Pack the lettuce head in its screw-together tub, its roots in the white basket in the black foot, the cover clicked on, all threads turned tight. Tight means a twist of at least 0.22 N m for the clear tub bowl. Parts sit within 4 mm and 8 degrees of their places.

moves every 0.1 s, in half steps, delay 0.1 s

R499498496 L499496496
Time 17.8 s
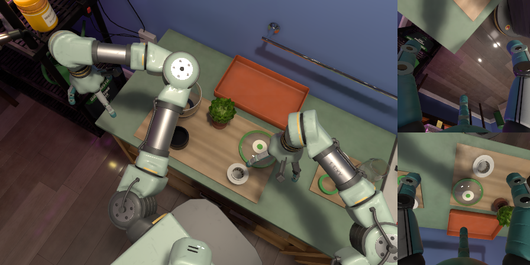C568 R563702311500600500432500574142t500418647i571541647m429541647e598652250 L423699359500600500568500427142t500582647i571459647m429459647e491651352

hold
L494492491499500502500
L486484485497498505500
L477472473496496507500e491502504
L468458460492494510500e483502506
L458446446489492513500e477502507
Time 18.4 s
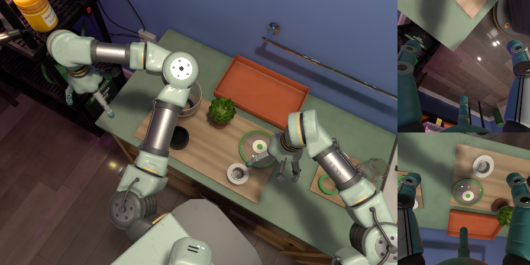C568 R563702311500600500432500574142t500418647i571541647m429541647e598652251 L421697358498600498568500427142t500582647i571459647m429459647e490651352

L453434433485490516500e471498507
L450422419481488517500e465498508
L451410407478484520500e459498510
L454400394474480521500e455496509
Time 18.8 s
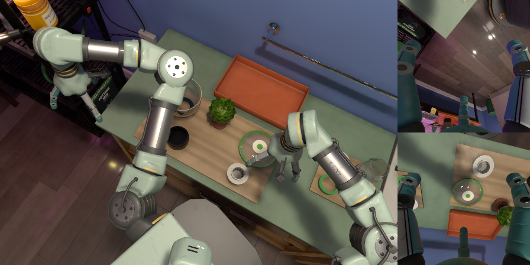C568 R563702311500600500432500574142t500418647i571541647m429541647e598652251 L413687347490599490572500431142t500582647i571459647m429459647e484650353

L464390383472476521500e451498510
L476382372470470521500e447500509
L491376366468466520500e445502509
L510374362466462520500e442502508
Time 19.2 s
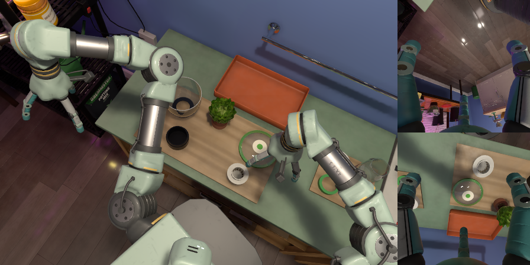C568 R563702311500600500432500574142t500418647i571541647m429541647e598652251 L407670329481595474581500441142t500582647i571459647m429459647e475649354

L532372365463456519500e444504507
L554374370463452517500e442504506
L575378382464446515500e439506504
L594384395466444514500e437510505
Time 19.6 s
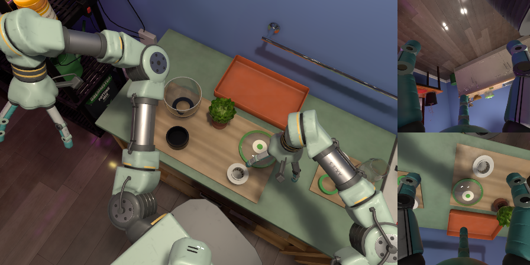C568 R563702311500600500432500574142t500418647i571541647m429541647e598652250 L410653310479587455591500458142t500582647i571459647m429459647e468648355

L613394412468440514500e439510502
L626406433472438513500e441512502
L635420454474438512500e443514501
L638434476478438511500e445516501
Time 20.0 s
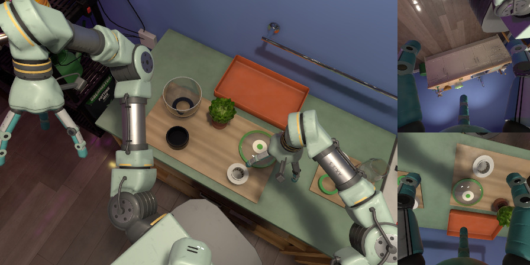C568 R563702311500600500432500574142t500418647i571541647m429541647e598652251 L426635295489577437599503487142t500582647i571459647m429459647e459649355

L638450494480438511500e447518500
L632464512484440512500e451518499
L626478528486442511500e451520499
L614488539491446512500e456518498
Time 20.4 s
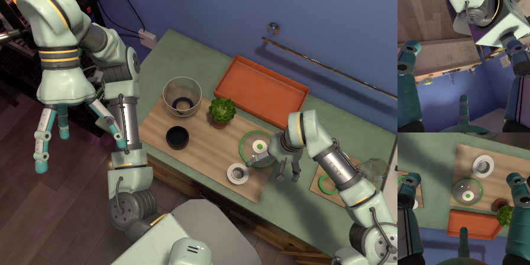C568 R563702311500600500432500574142t500418647i571541647m429541647e598652251 L447626293506569428598510518142t500582647i571459647m429459647e450651355

L601498546493450512500e458518498
L587506547495456512500e462518497
L575512546496462511500e467516498
L559514541496468509500e469516497
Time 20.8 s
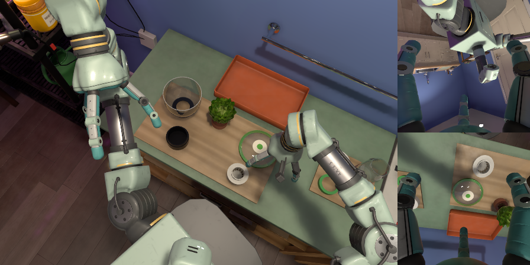C568 R563702311500600500432500574142t500418647i571541647m429541647e598652251 L466625301522566429587519545142t500582647i571459647m429459647e442654355

L548512536498474509500e475512498
L534510529497478507500
L523508517
L512504507
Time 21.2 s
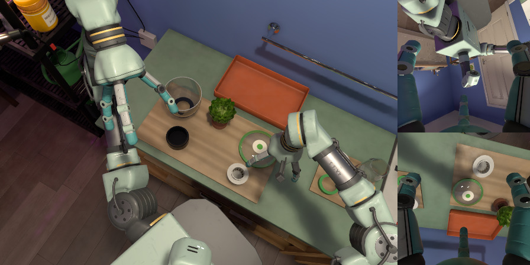C568 R563702311500600500432500574142t500418647i571541647m429541647e598652251 L474628307529566431579524556142t500582647i571459647m429459647e439655354

hold
L503498497502498500500
L501498496
hold
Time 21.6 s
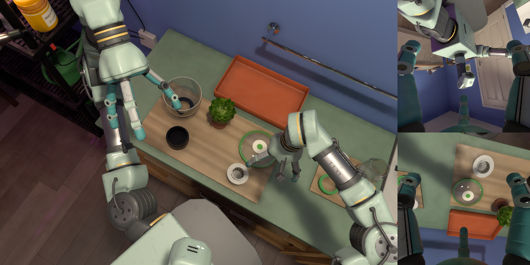C568 R563702311500600500432500574142t500418647i571541647m429541647e598652251 L475628308530566432578525558142t500582647i571459647m429459647e439655354

hold
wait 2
L500496492
L500496490
hold
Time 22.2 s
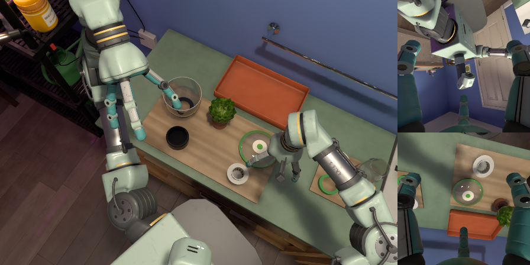C568 R563702311500600500432500574142t500418647i571541647m429541647e598652251 L475628308531567432577524559142t500582647i571459647m429459647e439655354

hold
hold
hold
B499502501
B497509505
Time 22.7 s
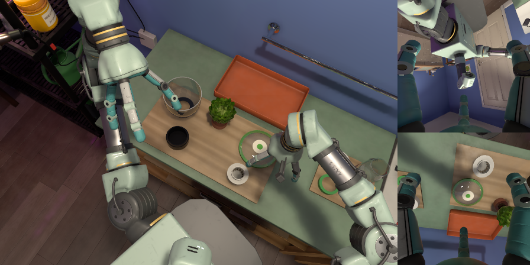C568 R563702311500600500432500574142t500418647i571541647m429541647e598652251 L475628307531567432577524559142t500582647i571459647m429459647e438655354

B493521511
B488533517
B484543522
B481550526
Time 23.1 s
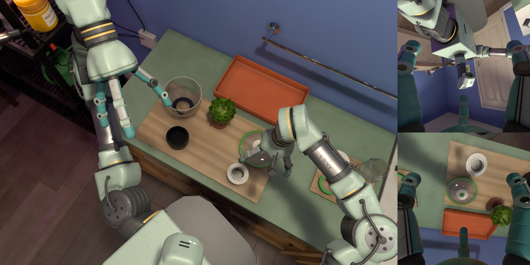C568 R552702318499600500430499571142t500418647i571541647m429541647e585652262 L464628311533567433575524561142t500582647i571459647m429459647e420655358

B480555528
B480555528
B481552527
R507498495 B483546524
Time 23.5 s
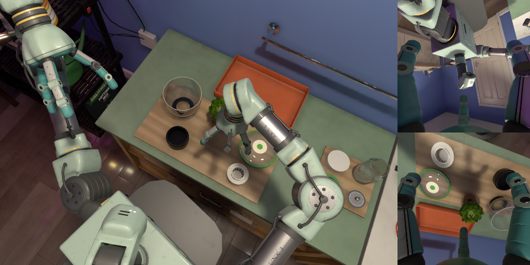C568 R524702332500600500425500566142t500418647i571541647m429541647e566652276 L436628319538567436571524566142t500582647i571459647m429459647e396655361

B486538520
B490528514
B494516508
L510496493
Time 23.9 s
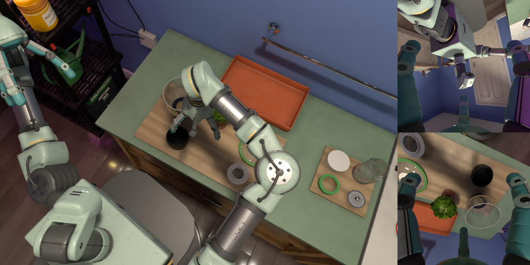C568 R502702342500600500421500561142t500418647i571541647m429541647e548652287 L415628323542567438567524571142t500582647i571459647m429459647e373655363

hold
hold
hold
hold
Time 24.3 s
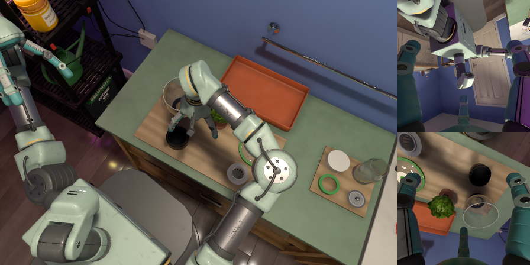C568 R502702342499600500421500561142t500418647i571541647m429541647e546652288 L416628323541567438566524571142t500582647i571459647m429459647e371655363

hold
hold
hold
hold
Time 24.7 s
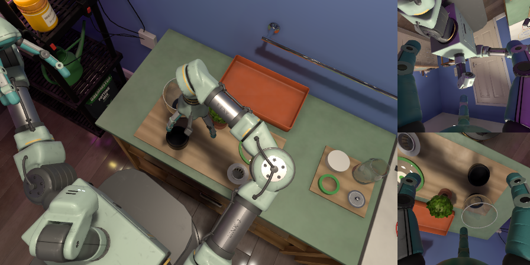C568 R500702342500600500421500561142t500418647i571541647m429541647e545652289 L413628324542567438566524571142t500582647i571459647m429459647e370655363

hold
hold
hold
R513510487500494500500t500508500i493496500m507496500 L511508511502498504500
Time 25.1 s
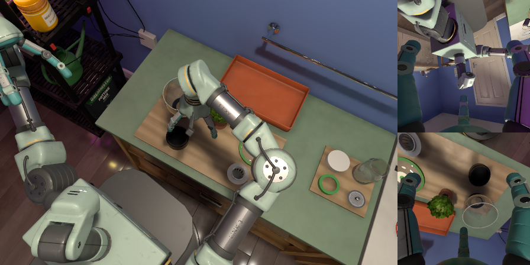C568 R501702342500600500421500561142t500418647i571541647m429541647e546652288 L414628323542567438566524571142t500582647i571459647m429459647e371655363

R533526476500488500500t500512500i490494500m510494500 L526518528506498508500
R556550459500478500500t500507500i497498500m503498500 L545532555511496513500
R575568447500470500500t500508502i489493503m511493503 L563542574513494515500e498492496
R586582437500466500500t500498500i498499500m502499500 L572552590515492519500e489478487
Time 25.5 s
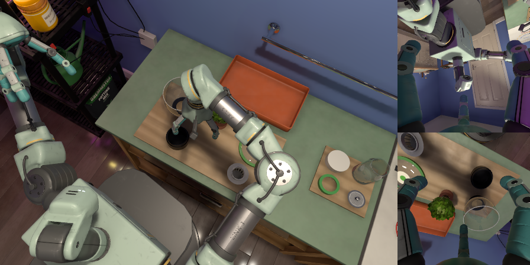C568 R505707339500600500417500555129t500428647i563537647m437537647e553656284 L418631329540570441564524573142t500582647i571459647m429459647e372655364

R590588432500462500500t500500499 L572558596517492519500e485466481
R592590430500462500500t500500499i502501498m498501498 L572562600519492521500e495458480
R592590428500460500500t500512501i486492501m514492501 L572564604519492521500e507452484
R594590430500460500500t500501500i500500499m500500499 L573566606521490521500e521450487
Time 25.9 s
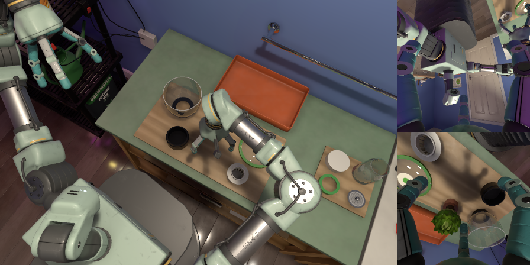C568 R519720329500600500407500538122t500430647i559534647m441534647e566665273 L430640344534579449559525577142t500582647i571459647m429459647e371649361

R594590430500460500500 L571566606521488521500e532450492
R592588432500462500500 L566570604523488521500e544462501
R586584435500464500500 L562574602523488521500e553476511
R573570443500470500500 L556580601523488521500
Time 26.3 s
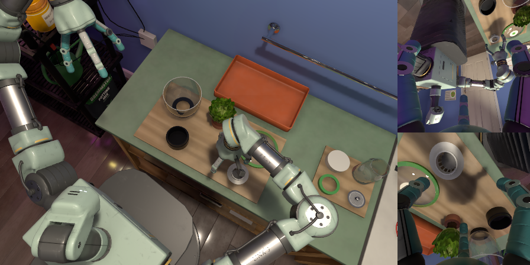C568 R532733320500600500402500520120t500431647i559534647m441534647e574671263 L439650359528586457553523582142t500582647i571459647m429459647e374643360

R555554457500476500500 L552586601523488521500
R534532472 L546592599525488521500
L542596598525488521500
L536600594525488521500
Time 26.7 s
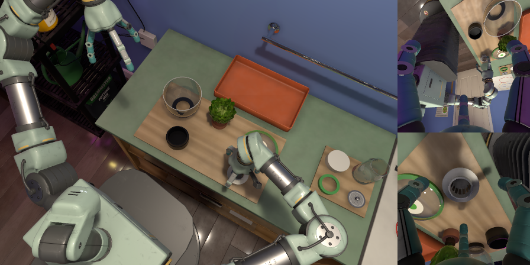C568 R542743313500600500400500505122t500431647i560534646m440534646e579676253 L448663376520593469546519587142t500582647i571459647m429459647e382643363

L530604590525488521500
L523608587525488519500
L517610583525488519500
L513610581525488517500
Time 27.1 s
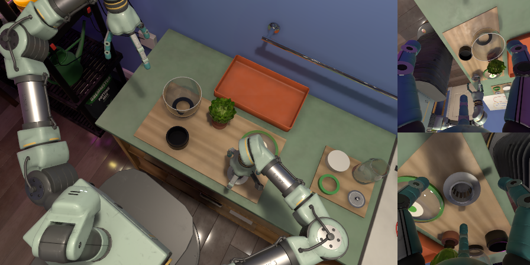C568 R543744312500600500400500504122t500431647i560534646m440534646e580676252 L453682393510598484537511592142t500582647i571459647m429459647e391649368

R500496498 L511606575525488517500
L508590562521490513500
L505568546517492511500
L504540528
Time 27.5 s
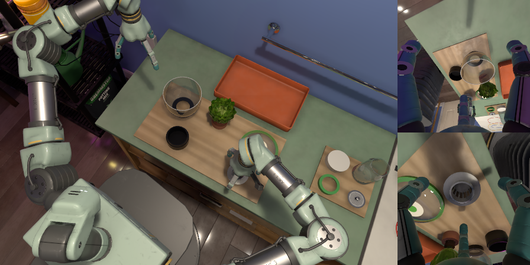C568 R543744312500600500400500504122t500431647i560534646m440534646e580676252 L455697404503600496532503595142t500582647i571459647m429459647e394654370

hold
hold
L500500498
hold
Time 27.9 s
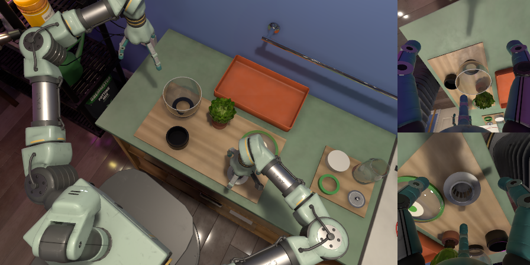C568 R543744312500600500400500504122t500431647i560534646m440534646e580676252 L455702408500600500530500596142t500582647i571459647m429459647e396656371

hold
hold
hold
R500496496 L498496498
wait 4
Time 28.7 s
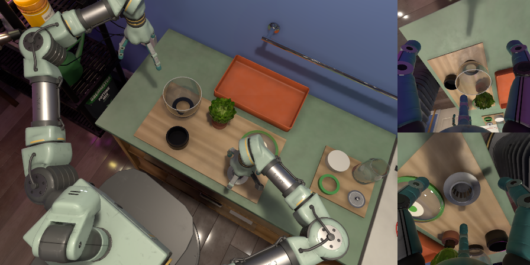C568 R543743312500600500400500504122t500431647i560534646m440534646e580676252 L455703408500600500530500596142t500582647i571459647m429459647e395656371

R502510498t500505500i495497500m505497500
R502520500
R504530500i495497500m505497500
R504532500t500502499i495497500m505497500
R504534500t500502500i495497500m505497500
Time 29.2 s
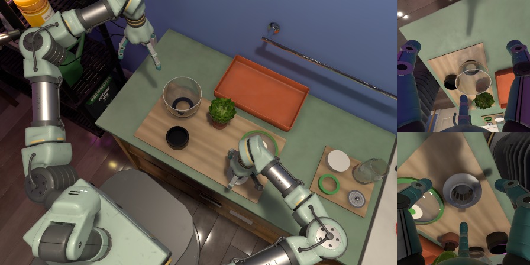C568 R543747312500600500400500504111t500435647i555531646m445531646e580678252 L455702408500600500530500596142t500582647i571459647m429459647e395656371

R502532498t500502500i495497500m505497500
R502530498t500504500i495497500m505497500
R500528498t500504500i495497500m505497500
R500520498t500504500i495497500m505497500
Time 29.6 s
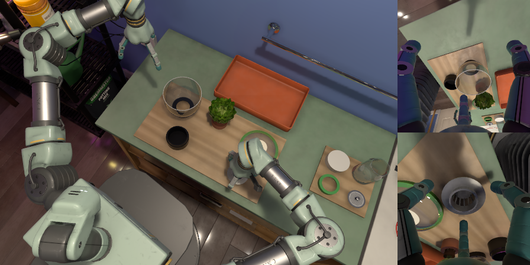C568 R544752312500600500400500504097t500440647i548527646m452527646e580682253 L455702408500600500530500596142t500582647i571459647m429459647e395656371

Rt500504500i495497500m505497500
Rt500504500i495497500m505497500
Rt500504500i495498500m505498500
Rt500504500i496498500m504498500
